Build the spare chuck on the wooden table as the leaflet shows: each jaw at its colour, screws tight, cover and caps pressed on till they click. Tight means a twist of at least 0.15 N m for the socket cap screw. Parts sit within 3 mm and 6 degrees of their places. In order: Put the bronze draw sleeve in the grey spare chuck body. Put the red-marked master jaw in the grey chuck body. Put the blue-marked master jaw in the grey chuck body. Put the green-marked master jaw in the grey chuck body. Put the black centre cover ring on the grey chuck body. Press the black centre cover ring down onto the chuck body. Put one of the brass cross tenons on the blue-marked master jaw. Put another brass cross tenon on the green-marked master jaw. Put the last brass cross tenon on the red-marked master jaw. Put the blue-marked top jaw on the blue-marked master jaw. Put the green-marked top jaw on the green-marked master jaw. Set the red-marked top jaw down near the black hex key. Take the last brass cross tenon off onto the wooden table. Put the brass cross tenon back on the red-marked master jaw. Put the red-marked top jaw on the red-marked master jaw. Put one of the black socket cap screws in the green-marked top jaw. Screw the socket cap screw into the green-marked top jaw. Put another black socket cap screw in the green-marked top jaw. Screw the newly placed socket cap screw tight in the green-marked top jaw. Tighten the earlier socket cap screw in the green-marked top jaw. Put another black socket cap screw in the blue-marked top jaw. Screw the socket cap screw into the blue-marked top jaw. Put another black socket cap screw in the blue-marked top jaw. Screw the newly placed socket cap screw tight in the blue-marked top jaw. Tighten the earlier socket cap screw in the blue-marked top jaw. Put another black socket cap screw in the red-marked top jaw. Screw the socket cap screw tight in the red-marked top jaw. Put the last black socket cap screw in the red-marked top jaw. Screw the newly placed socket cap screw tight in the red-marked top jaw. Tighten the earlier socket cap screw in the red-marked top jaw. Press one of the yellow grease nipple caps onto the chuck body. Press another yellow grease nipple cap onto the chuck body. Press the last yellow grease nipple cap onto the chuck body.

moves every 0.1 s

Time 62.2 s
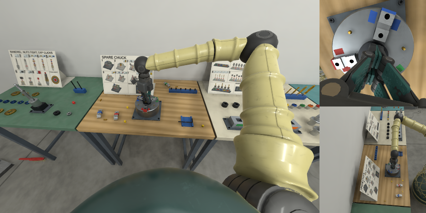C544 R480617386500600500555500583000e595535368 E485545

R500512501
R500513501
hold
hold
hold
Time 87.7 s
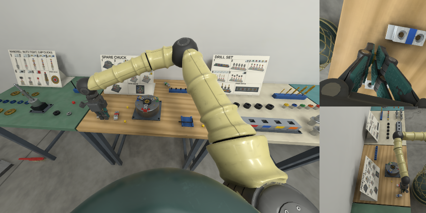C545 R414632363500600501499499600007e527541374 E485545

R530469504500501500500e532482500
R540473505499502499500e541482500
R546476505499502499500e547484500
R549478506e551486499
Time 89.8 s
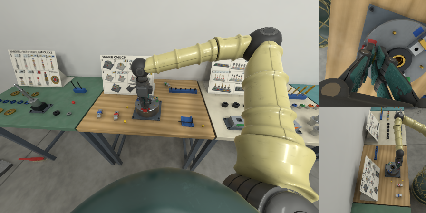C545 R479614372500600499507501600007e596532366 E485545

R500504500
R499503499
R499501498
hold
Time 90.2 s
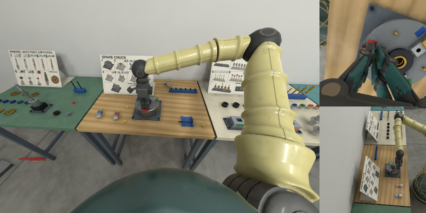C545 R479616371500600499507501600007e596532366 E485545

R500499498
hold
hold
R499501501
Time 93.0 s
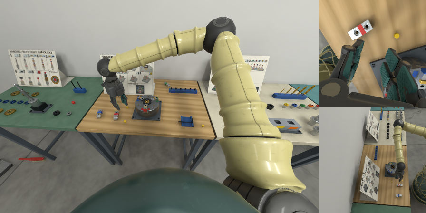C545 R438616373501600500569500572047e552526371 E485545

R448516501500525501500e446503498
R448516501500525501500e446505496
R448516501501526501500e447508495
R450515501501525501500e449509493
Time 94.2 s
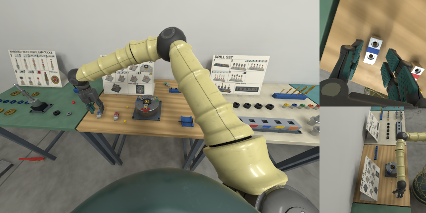C545 R399627374500600500599500514047e512532366 E485545

R499504502500500500495
R499509503500500500491
R499513502
R499514501
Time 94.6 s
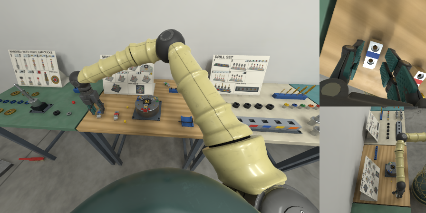C545 R399632375500600500599500514037e511534367 E485545

R499512501
R500508500
hold
hold
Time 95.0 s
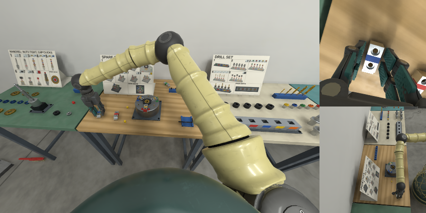C545 R399635375500600500599500514038e510535367 E485545

R500500500500500500474
hold
hold
hold
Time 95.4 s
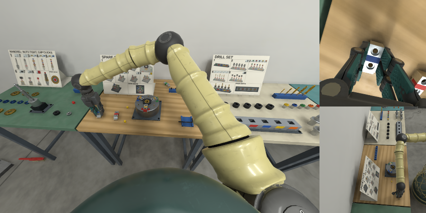C545 R399635375500600500599500514024e510535367 E485545

hold
hold
R500494500e503500501
R502488500500498500500e506497501
R510479503500495500500e514490501
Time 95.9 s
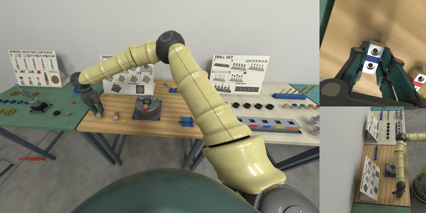C545 R399632375500600500599500517024e511535367 E485545

R519472505500491500500e523486502
R532471508500487500500e536485505
R543476511500484500500e545487507
R549480514500483500500e550491508
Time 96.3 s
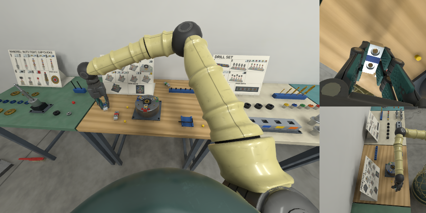C545 R415620379499600501593501536024e526528369 E485545

R551482514500483499500e552495507
R551484514500483499500e551495504
R551484514499483499500e551496502
R552484514499483499500e552497500
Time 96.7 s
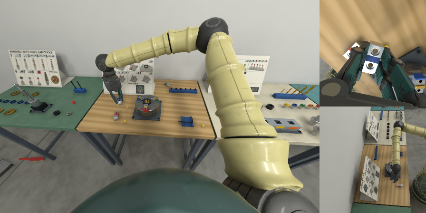C545 R437613385499600500581501559024e549526371 E485545

R552485514500483499500e552498498
R553488514500483499500e552502497
R552492514500483499500e550505496
R547498513500485499500e544507496
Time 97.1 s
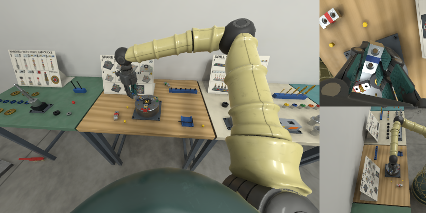C545 R459608391499600500563500577024e572526370 E485545

R538502510500488499500e535507496
R524505506500492499500
R511505503
R503503501
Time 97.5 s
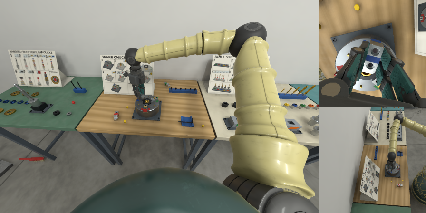C545 R468610394500600500556500583024e583529369 E485545

R500501500
hold
hold
R500502499500499500500
R501504499499499501500
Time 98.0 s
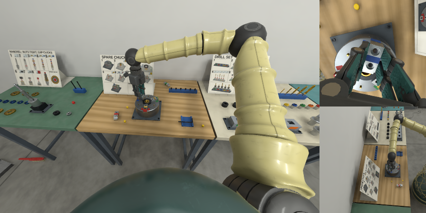C545 R468611394500600500555500583024e583529369 E485545

R501504500
R500503500
R499502500
hold
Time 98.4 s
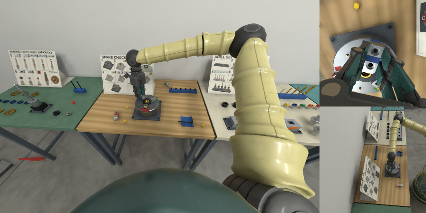C545 R469612394499600499555501584024e583530369 E485545

R499501500
hold
R498500500
R498499500
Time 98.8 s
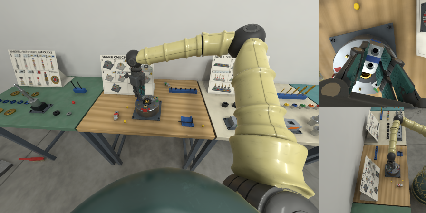C545 R468613394499600499555501584024e583530369 E485545

R500501500
R501502499
hold
R500500499
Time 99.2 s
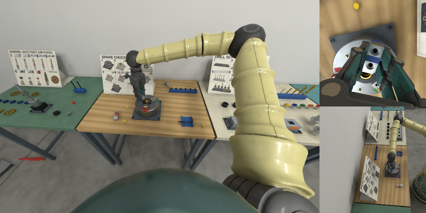C545 R468613394499600499555501584024e583530369 E485545

hold
hold
hold
R500500500500500500510
hold
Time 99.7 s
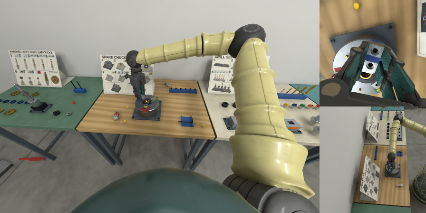C545 R469613394499600499555501584032e583530369 E485545

hold
hold
R500498500
R500493500501500499500
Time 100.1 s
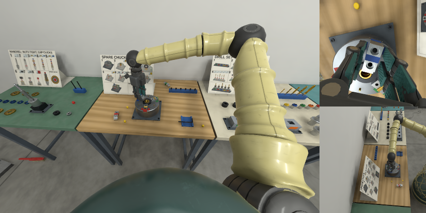C545 R469613394499600499555501584035e583530369 E485545

R504488504e503497498
R511484511500501500500e510499497
R521486522500502500504e516499495
R530491532500502500500e521503495
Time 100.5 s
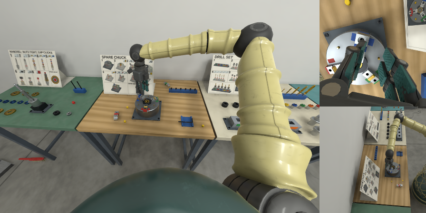C545 R475607401500600500556500583039e587529368 E485545

R534497537500502500506e522507496
R536501538500503500500e521508496
R536505538500503499503e519510497
R536510538501503499500e517512498
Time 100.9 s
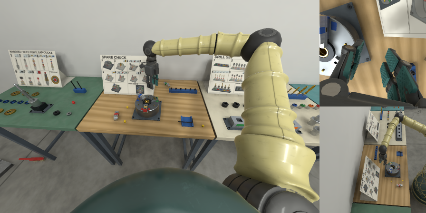C545 R491608418500600499560501580044e596533366 E485545

R536515538e516514499
R535518537500502500500e513515500
R533518538500503500503e510514500
R531518539501503500500e506514502
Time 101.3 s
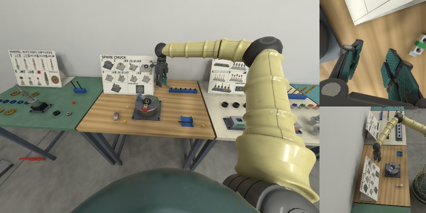C545 R506615434499600499563501578047e602539366 E485545

R526518541501502499500e499514505
R519518544501502499500e489514509
R513519546501503500500e483515511
R509517546501503500500e479516512
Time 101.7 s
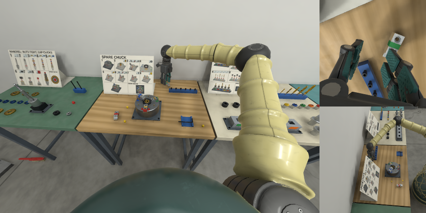C545 R515624454500600499566501576047e599546369 E485545

R507514538e480514511
R503510526501501500500e484509508
R501504514e491506505
R499501505e497502501
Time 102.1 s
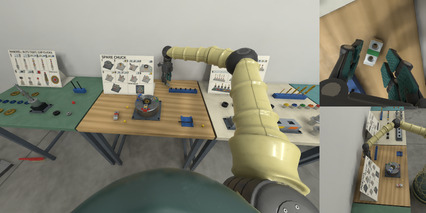C545 R517627464499600499566501575047e592551373 E485545

hold
hold
hold
hold
R500504499500501499494
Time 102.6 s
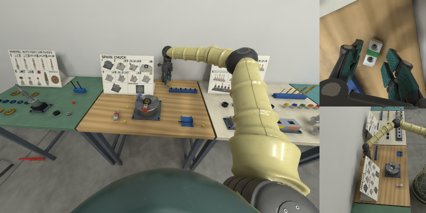C545 R517627464500600500566500575047e592550373 E485545

R501509499500502499491
R500513499
R501514499500501500500
R500512499
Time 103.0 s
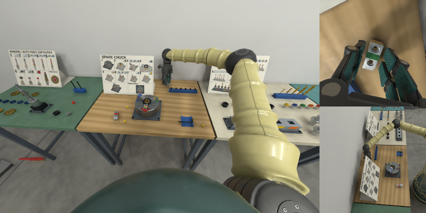C545 R517632464500600500568500573038e592552373 E485545

R500508500
R499504500
hold
hold
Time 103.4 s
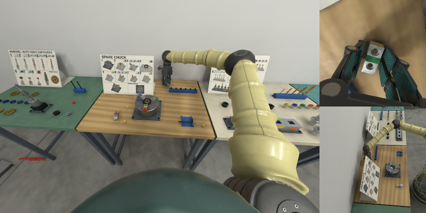C545 R517635464500600500568500573038e591553374 E485545

R500499499500500500474
hold
hold
hold
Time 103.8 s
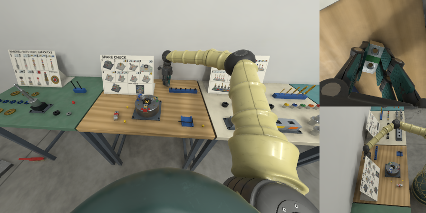C545 R517635464500600500568500573024e591553374 E485545

hold
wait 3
R499495499501501500500
R499489498501503500500e504497498
R497479492500510500500e506491496
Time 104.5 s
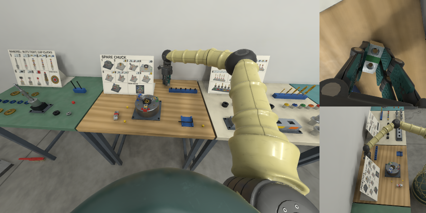C545 R517633463500600501570499572024e592552373 E485545

R494471484500518500500e508482493
R490468472500526500500e512477490
R487472461499531500500e514476488
R486476456499533500500e514477488
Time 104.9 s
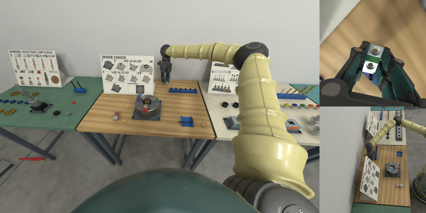C545 R513621452500600501591499542024e597543369 E485545

R484479454499534501500
R484480452499534501500
R484480452499534500500e508476488
R483480452499534500500e505478489
